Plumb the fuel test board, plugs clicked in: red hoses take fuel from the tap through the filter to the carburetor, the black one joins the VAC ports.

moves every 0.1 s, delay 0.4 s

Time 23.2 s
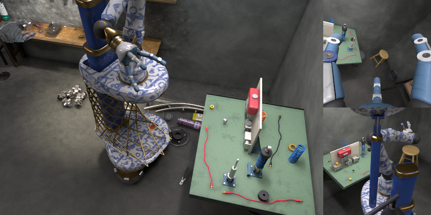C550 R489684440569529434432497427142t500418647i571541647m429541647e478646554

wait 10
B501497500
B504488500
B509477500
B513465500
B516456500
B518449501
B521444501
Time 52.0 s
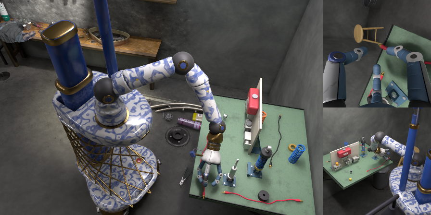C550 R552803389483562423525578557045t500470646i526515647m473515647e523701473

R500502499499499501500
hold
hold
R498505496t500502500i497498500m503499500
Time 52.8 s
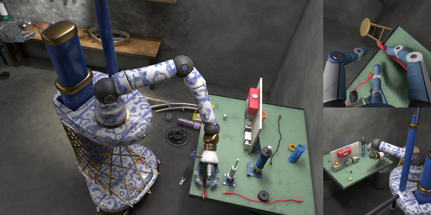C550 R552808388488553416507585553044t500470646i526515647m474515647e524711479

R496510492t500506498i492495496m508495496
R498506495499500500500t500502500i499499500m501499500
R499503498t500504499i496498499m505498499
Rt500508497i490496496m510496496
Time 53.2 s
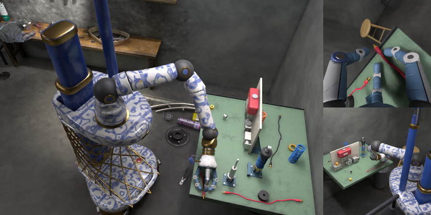C550 R550813385488551415507586550034t500474646i521512647m479512647e525718478

Rt500500501i503503502m498503502
Rt500500501i502503502m498503502
R500503498496502500500t500500502i501502503m498502503
R501506496494504500500t500503501i498500502m501500502
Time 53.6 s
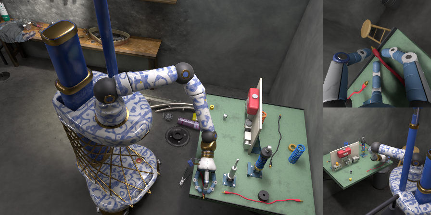C550 R549814384488550414507587549025t500477646i518508645m482508645e525719478

R502506497495503501500t500504500m503500501
Rt500505500i496502501m503501501
Rt500505500i494502500m504502501
R499503498t500505500i494502500m504502501
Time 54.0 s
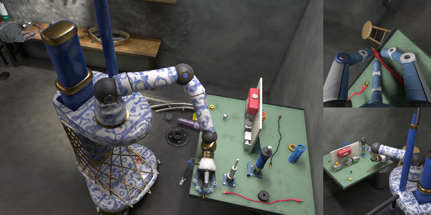C550 R549815383485546412508589545019t500481646i516505646m485505645e525723477

Rt500499500i498504500m505502501
Rt500499500m505501501
Rm505500500
Rt500507498i492500498m506499497
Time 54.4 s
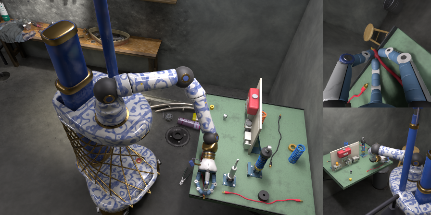C550 R550815382484544412508590543011t500485647i513503646m488503646e525724477

Rt500517492i481494490m517493488
Rt500525486i471488480m527487478
Rt500524486i471488479m528487478
Rt500519489i476490484m523490483
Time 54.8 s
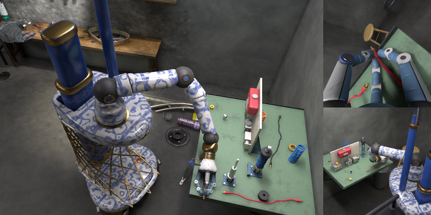C550 R550815382484544412508590543010t500484647i513502646m491502647e525724477

Rt500515492i481493489m518492488
Rt500510495i486496493m513495492
R500502500501501499500t500506497i491499496m508498496
Rt500505498i492500497m506499497
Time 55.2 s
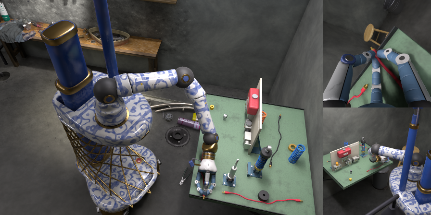C550 R549815382484544411508590543006t500487646i511502645m492502646e525725477

hold
hold
R499493500501499500500e499496506
R499480501e497484510
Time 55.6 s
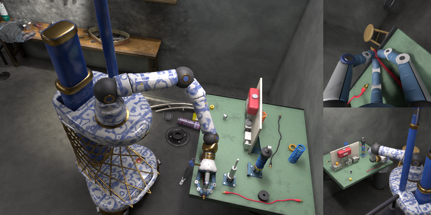C550 R550815382483544412508590543007t500486646i512502646m491502646e525724476

R499461503501497498500t500506498m508497496e494466515
R499448505502495497500t500506497i490497495m510496495
R500441508504491496500t500507497i489496495m511495494
R500440510505488495500t500507496i488495494m512494493
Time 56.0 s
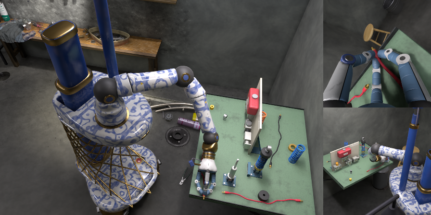C550 R549812382484545412508589544007t500487646i511504646m491504646e525722479

R500439511505487495500t500508496i487494493m513494492
R500439511505487496500t500509496i486494493m514493492
R500440511506487496500t500509496i485493492m515492491
R500441511507487496500t500510495i484493491m516492490
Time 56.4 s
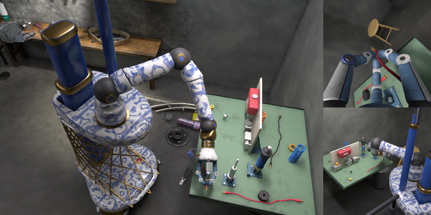C550 R550788385499550413507586550006t500489646i511504646m491504647e518699488

R500443510507487496500t500511494i483492490m517491489
R500444509507487497500t500512494i482491489m518491488
R501446509507488498500
R501448509507489498500t500507496i487494492m513493492
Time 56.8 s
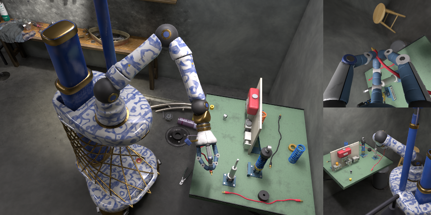C550 R552761391520557420502581558005t500489646i511504646m491504647e502674492

R502450511507488498500t500503499i492497496m508496496
R503454517508487500500
R505468530508485502500
R507483544509483503500
